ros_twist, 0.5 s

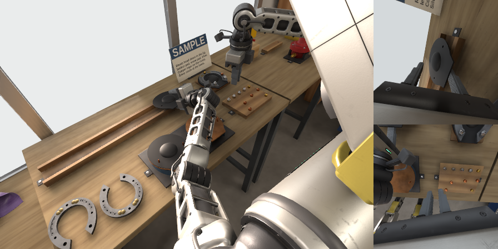R 490 -226 167, 0 0 -100, 41 -91 0, 14. L 649 -55 62, 87 14 -47, -47 -7 -88, 60. Base. Camera 62 246 582, 60 -35 -72, -56 -83 -6

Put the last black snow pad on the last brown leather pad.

right_twist: {linear: {x: 0.000, y: 0.000, z: 0.000}, angular: {x: 0.00, y: 0.00, z: 0.00}}
right_gripper: {position: 0.014}
left_twist: {linear: {x: -0.009, y: -0.002, z: -0.017}, angular: {x: 0.00, y: 0.00, z: 0.00}}
left_gripper: {position: 0.030}
cmd_vel: {linear: {x: 0.000, y: 0.000}, angular: {z: 0.000}}
